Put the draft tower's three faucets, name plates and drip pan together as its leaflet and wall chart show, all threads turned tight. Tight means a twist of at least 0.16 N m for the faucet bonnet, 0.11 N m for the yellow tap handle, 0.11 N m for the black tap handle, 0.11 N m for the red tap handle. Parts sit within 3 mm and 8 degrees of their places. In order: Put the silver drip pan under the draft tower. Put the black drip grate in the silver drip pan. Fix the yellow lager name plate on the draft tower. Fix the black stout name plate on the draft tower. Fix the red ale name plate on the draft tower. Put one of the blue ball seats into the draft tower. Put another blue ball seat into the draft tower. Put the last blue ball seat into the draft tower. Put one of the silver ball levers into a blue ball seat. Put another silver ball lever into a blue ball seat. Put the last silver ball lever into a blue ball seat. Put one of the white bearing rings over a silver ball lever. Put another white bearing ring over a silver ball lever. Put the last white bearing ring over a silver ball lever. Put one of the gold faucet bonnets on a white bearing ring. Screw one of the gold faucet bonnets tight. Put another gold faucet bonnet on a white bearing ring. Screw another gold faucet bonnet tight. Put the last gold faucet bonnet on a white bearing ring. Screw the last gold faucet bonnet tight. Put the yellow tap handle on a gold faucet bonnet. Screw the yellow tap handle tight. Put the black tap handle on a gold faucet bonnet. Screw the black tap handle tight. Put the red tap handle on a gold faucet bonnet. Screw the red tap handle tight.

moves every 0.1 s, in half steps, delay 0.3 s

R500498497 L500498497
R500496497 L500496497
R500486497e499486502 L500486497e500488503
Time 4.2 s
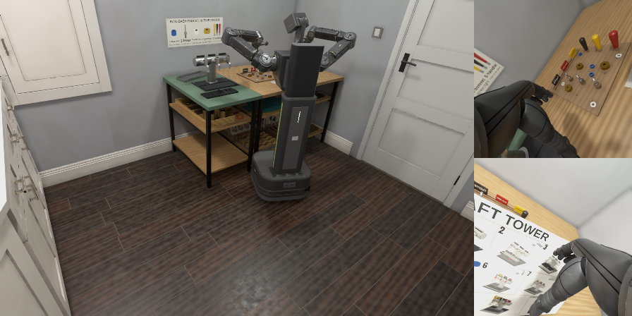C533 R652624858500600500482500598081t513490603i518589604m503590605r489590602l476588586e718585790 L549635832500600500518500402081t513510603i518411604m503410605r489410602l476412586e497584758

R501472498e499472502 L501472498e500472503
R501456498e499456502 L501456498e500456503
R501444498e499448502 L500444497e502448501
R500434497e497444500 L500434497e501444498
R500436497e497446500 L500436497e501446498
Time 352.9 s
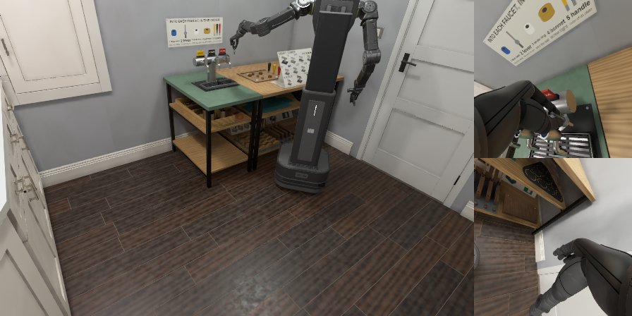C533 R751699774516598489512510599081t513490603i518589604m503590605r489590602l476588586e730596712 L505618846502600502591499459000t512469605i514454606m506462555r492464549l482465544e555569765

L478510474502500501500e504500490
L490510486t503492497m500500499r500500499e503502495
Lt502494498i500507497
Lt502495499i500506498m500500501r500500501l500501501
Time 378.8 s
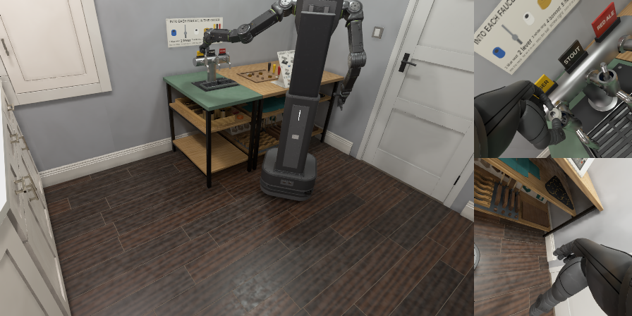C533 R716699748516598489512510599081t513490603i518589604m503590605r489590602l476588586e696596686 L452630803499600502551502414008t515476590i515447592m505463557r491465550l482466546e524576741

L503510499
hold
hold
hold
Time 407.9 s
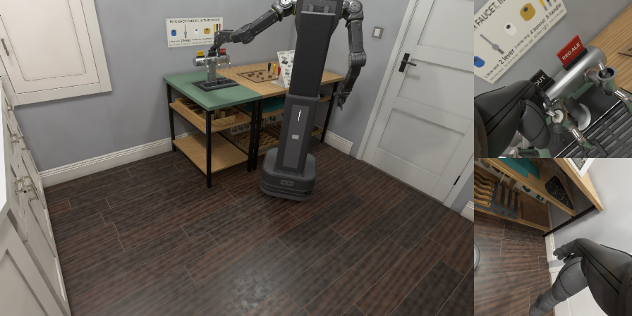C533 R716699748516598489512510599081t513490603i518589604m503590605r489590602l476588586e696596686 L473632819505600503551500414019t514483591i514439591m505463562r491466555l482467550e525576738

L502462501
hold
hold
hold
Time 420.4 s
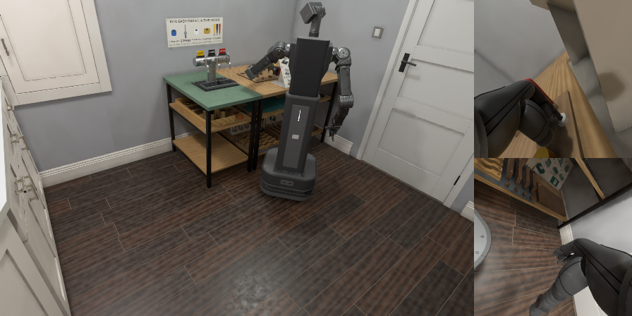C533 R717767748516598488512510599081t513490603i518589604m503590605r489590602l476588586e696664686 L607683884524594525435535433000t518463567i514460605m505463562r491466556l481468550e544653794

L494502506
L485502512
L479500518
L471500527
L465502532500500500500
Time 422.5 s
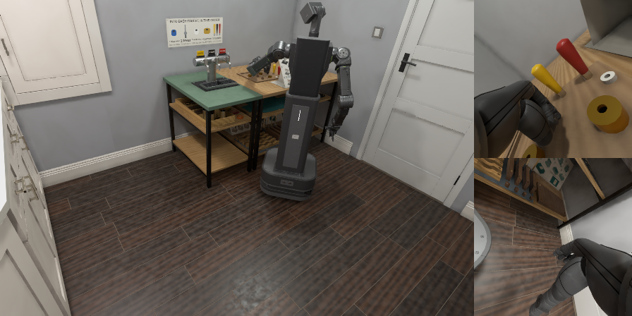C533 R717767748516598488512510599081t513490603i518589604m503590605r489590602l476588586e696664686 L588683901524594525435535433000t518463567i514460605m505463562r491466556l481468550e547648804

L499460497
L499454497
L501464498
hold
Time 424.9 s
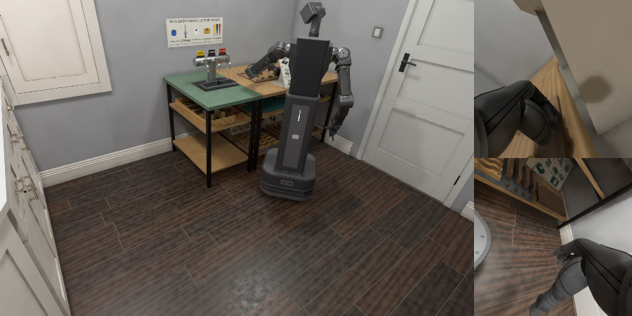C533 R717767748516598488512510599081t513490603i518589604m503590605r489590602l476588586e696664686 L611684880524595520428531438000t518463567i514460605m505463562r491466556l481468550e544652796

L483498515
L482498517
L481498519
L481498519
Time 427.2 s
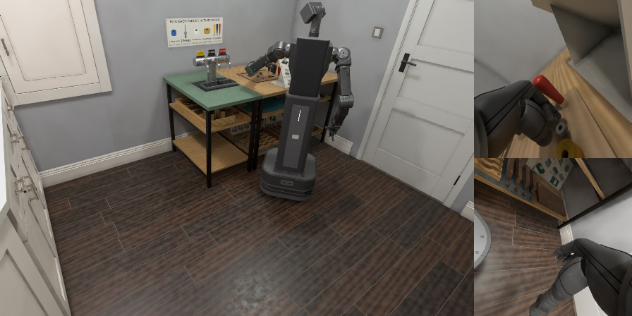C533 R717767748516598488512510599081t513490603i518589604m503590605r489590602l476588586e696664686 L602677889523595521428531438000t518463567i514460605m505463562r491466556l481468550e543648800

hold
L504510493
L510522488
L511532486
L509534489
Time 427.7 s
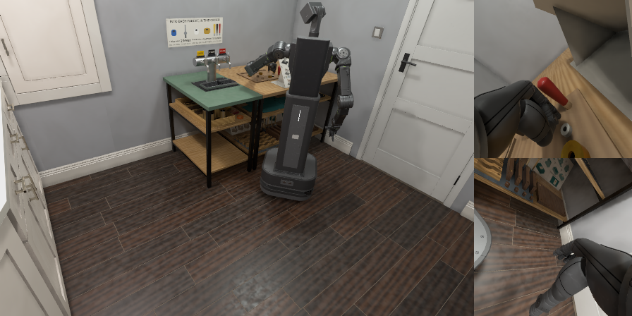C533 R717767748516598488512510599081t513490603i518589604m503590605r489590602l476588586e696664686 L602677889523595521428531438000t518463567i514460605m505463562r491466556l481468550e543648800

L504528493
L501522498
L496512502
L491506506
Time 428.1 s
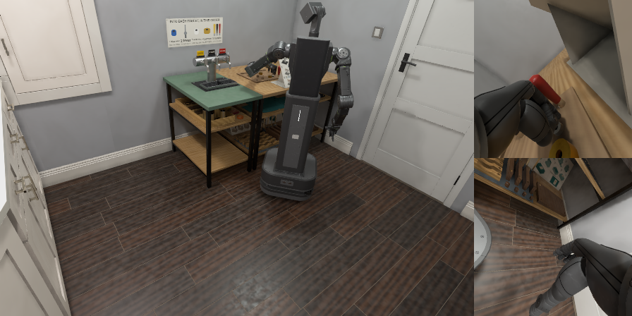C533 R717767748516598488512510599081t513490603i518589604m503590605r489590602l476588586e696664686 L603682887523595521428531438000t518463567i514460605m505463562r491466556l481468550e544650798

L488500511
L483498515
L478498519
L476498523
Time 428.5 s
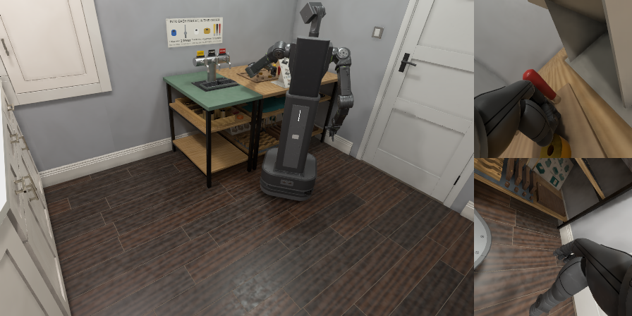C533 R717767748516598488512510599081t513490603i518589604m503590605r489590602l476588586e696664686 L603684888524595521428531438000t518463567i514460605m505463562r491466556l481468550e544650799

L474498526499500502500
L474498526
L475498524
L476498523
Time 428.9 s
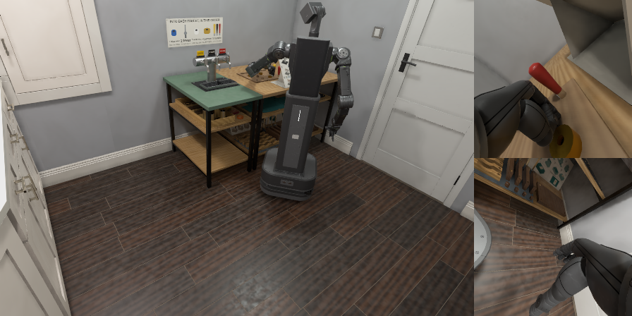C533 R717767748516598488512510599081t513490603i518589604m503590605r489590602l476588586e696664686 L599684891524595521428531438000t518463567i514460605m505463562r491466556l481468550e545650800

L478498519
L481498514
L490494508
L496486502
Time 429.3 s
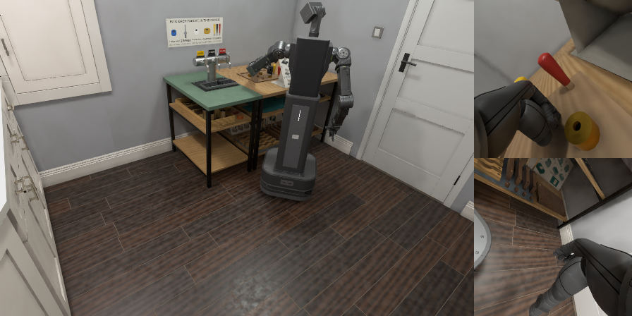C533 R717767748516598488512510599081t513490603i518589604m503590605r489590602l476588586e696664686 L595684896523595520428530438000t518463567i514460605m505463562r491466556l481468550e547648804

L497476501
L496466502
L494460506
L490460508
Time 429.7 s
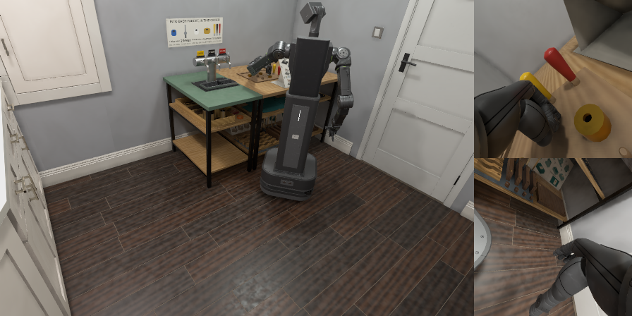C533 R717767748516598488512510599081t513490603i518589604m503590605r489590602l476588586e696664686 L593684898523595520428530438000t518463567i514460605m505463562r491466556l481468550e548647804

L491470506
hold
hold
hold
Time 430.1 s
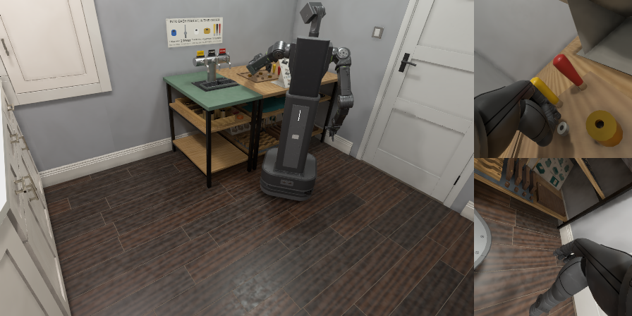C533 R717767748516598488512510599081t513490603i518589604m503590605r489590602l476588586e696664686 L592678899523595520428530438000t518463567i514460605m505463562r491466556l481468550e546645805

L501498498
hold
L499494497500498500500
L497488498496494502500
L495486497491486506500
L494490498488480511500
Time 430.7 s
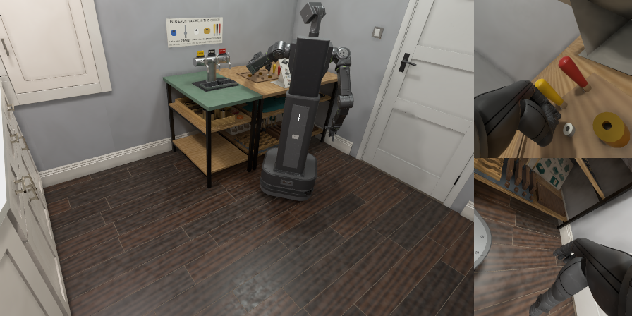C533 R717767748516598488512510599081t513490603i518589604m503590605r489590602l476588586e696664686 L591676899523595520428530438000t518463567i514460605m505463562r491466556l481468550e546644806

L495494497485474512500
L494498498484472514500
L492502497483472515500
L492502497484474514500
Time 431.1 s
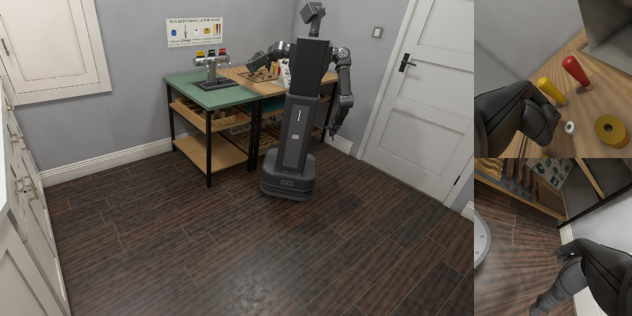C533 R717767748516598488512510599081t513490603i518589604m503590605r489590602l476588586e696664686 L590675899518597517432524431000t518463567i514460605m505463562r491466556l481468550e545643806

L492502497485478512500
L492504497487480509500
L493504496490484508500
L495502497493488507500
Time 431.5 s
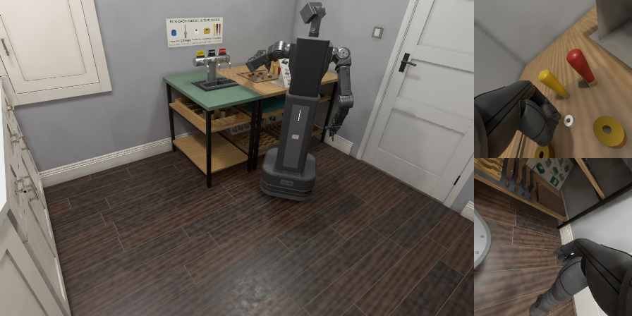C533 R717767748516598488512510599081t513490603i518589604m503590605r489590602l476588586e696664686 L588675899508599509443512419000t518463567i514460605m505463562r491466556l481468550e545641807

L498500496494492506500
hold
hold
hold
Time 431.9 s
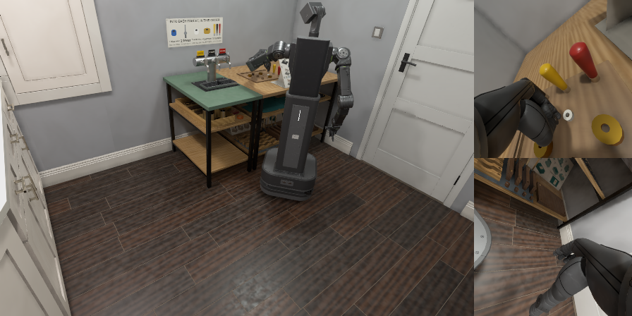C533 R717767748516598488512510599081t513490603i518589604m503590605r489590602l476588586e696664686 L587676898503600504450504413000t518463567i514460605m505463562r491466556l481468550e546641809

Li500499500
Lt500500507i499493502
Lt498508525i498476504
Lt496528536i497461502
Lt495543528i499460498l501500500
Lt497538512i500473496
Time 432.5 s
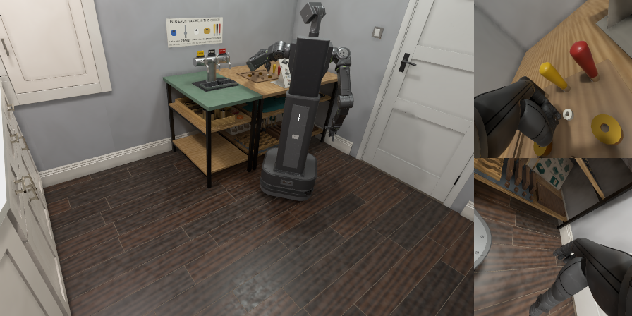C533 R717767748516598488512510599081t513490603i518589604m503590605r489590602l476588586e696664686 L587676898502600502451503413000t518463569i514459605m505463562r491466556l481468550e546640809

Lt499524499
hold
hold
hold
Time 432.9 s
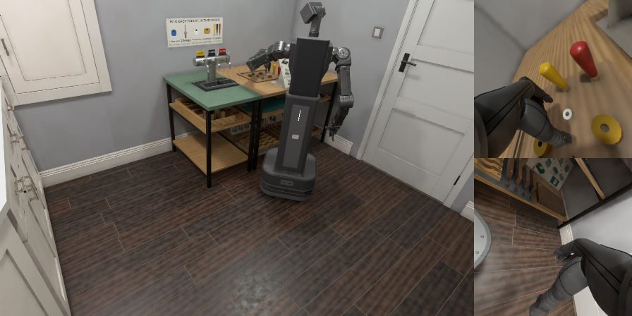C533 R717767748516598488512510599081t513490603i518589604m503590605r489590602l476588586e696664686 L587676898502600502451503413048t513501606i512416606m505463562r491466556l482467550e546640809

hold
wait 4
L503494499500492500500t500492500i500509499
L505490503500484500500t500487496i500516492
L508494505500476500500t499483489i500516488
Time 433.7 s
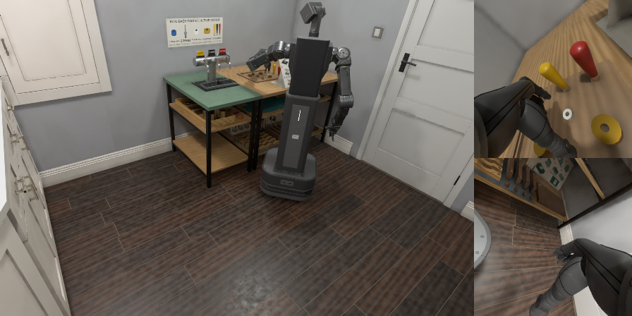C533 R717767748516598488512510599081t513490603i518589604m503590605r489590602l476588586e696664686 L587676898502600502451503413060t513510603i512411604m505463562r491466556l482468550e546640809

L511500505502472501500t500486488i501511489
L511506505502470501500t500489491i501510494
L510510504502472501500t501491497i501505499
L508516503500478500500t500496499i500504499m500500499r500500499l500500499
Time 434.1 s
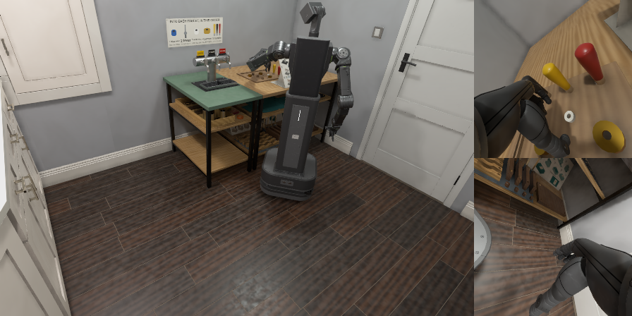C533 R717767748516598488512510599081t513490603i518589604m503590605r489590602l476588586e696664686 L588676899501600502462503408033t513492594i513431593m505463562r491466556l482468550e547641810

L506520502500486500500i500502500m501500500l501500500
L504516500t500502499
Lt500499499i500503499m500500499r500500499l500499499
Lt500497500i500501500m500500501r500500501l500499500
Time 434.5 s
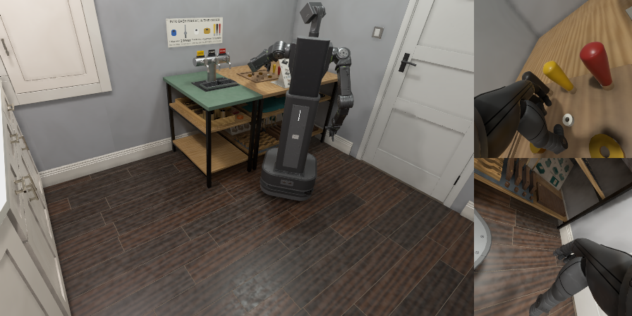C533 R717767748516598488512510599081t513490603i518589604m503590605r489590602l476588586e696664686 L589678900501600503474503403022t513485591i513437591m505463562r491466555l482468550e549642810

Lt500499500i500502500m499500500r501500500
Li500500501m500500501r500500501l500500501
Lt501499500
L501504498i500499500
L501516498
L501526498499500502500
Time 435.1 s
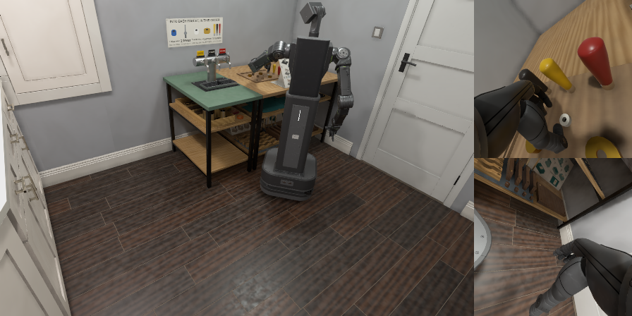C533 R717767748516598488512510599081t513490603i518589604m503590605r489590602l476588586e696664686 L590680900501600503476503403020t513484590i514439592m505463562r492466556l482467550e550643810

L501532498e503504499
L501530498
L501524498
L501516498
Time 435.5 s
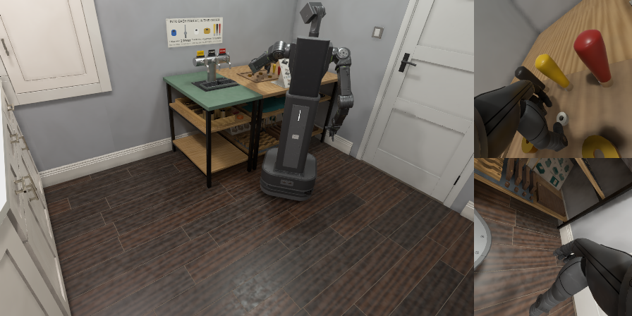C533 R717767748516598488512510599081t513490603i518589604m503590605r490590602l476588586e696664686 L590683900500600502476502403019t514483590i514439592m505463562r492466556l482467550e551644810

L501512498
hold
hold
hold
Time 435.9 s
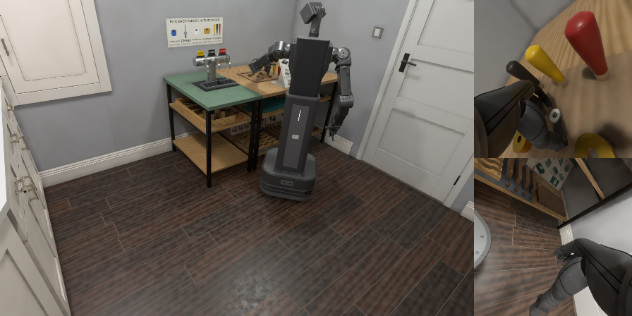C533 R717767748516598488512510599081t513490603i518589604m503590605r489590602l476588586e696664686 L590687900500600502476502403019t514483590i514439592m505463562r492466556l482467550e551645809

hold
Lt500495500i500505500
hold
Li500505500
Lt500498500i500505500
Li500505500
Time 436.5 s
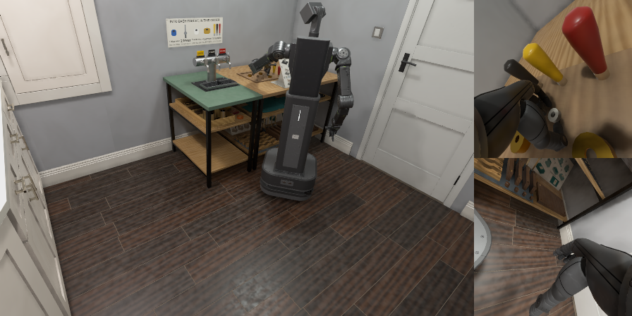C533 R717767748516598488512510599081t513490603i518589604m503590605r489590602l476588586e696664686 L590688900500600502476502403018t514482590i514440592m505463562r492466556l482467550e551645809

Lt500498500i500505500
Lt500501500i500501500
Lt500498499i500502498m500500499r500500499l501500499
Lt501495498i501505497m500500497r500500497l501500498
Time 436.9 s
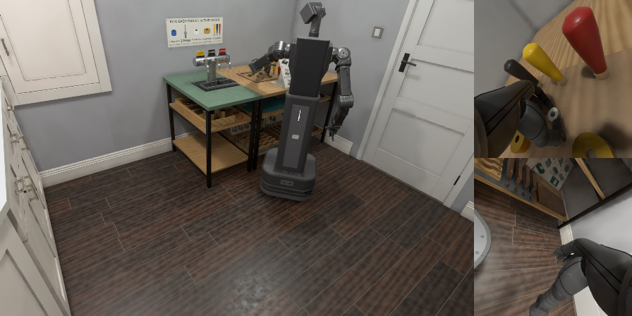C533 R717767748516598488512510599081t513490603i518589604m503590605r489590602l476588586e696664686 L590688900500600502476502403010t514478591i515446592m505463562r492466556l482467550e551645809

Lt501494498i501506497
Lt501494498i501507498m500500497l500500498
Lt500494498m500500497r500500498l500500498
Lr500500498
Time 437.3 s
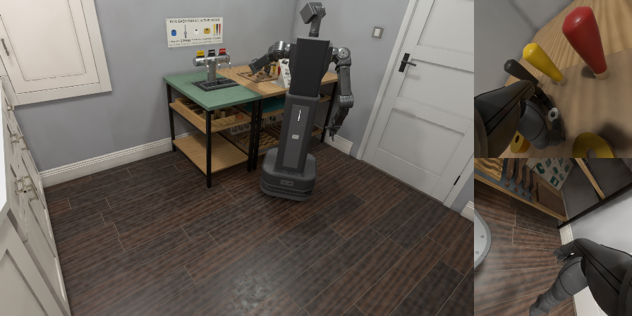C533 R717767748516598488512510599081t513490603i518589604m503590605r489590602l476588586e696664686 L590688900500600502476502403009t514477590i515447591m505463561r492466555l482467549e551645809

Li501507497m500500497r500500498l500500498
hold
Lm500500498r500500498l500499498
Lt501494497m500500498r500500498
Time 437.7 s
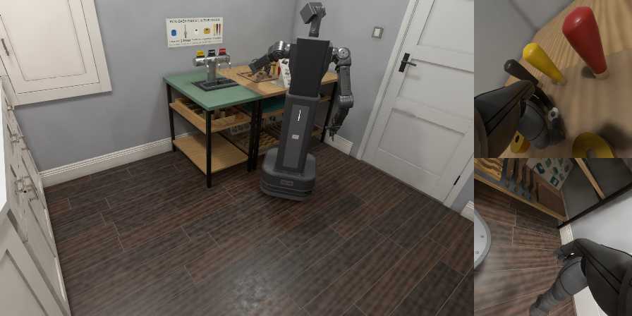C533 R717767748516598488512510599081t513490603i518589604m503590605r489590602l476588586e696664686 L590688900500600502476502403008t514476590i515448592m505463557r492466552l482467546e551645809

hold
L499496497m500499498r500499498l500499498
L499490497
L499482497
L501474498
